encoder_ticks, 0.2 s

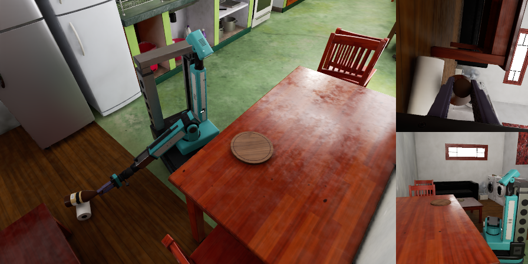R joints 102 57 130 142 -38 -58, -17 -794 175, 18 -98 -3, -1 -4 100, 33. Torso joints 23. Camera 1172 -548 1711, -61 34 -72, 53 85 -5
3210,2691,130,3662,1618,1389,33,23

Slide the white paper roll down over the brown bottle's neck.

3211,2687,133,3678,1599,1367,0,23
